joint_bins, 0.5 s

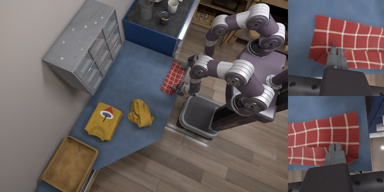R joints -7 57 57 80 -10 -51 13, 419 -114 802, 57 21 -79, 11 -98 -18, 2. L joints -12 62 48 86 -6 -52 13, 421 93 802, 56 -20 -80, -12 -98 16, 2. Torso joints 839. Base. Camera 439 620 1957, 14 -30 -94, -91 -42 0

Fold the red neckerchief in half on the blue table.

127 88 122 149 136 135 121 1 131 90 122 147 133 135 121 0 128 128 128 128
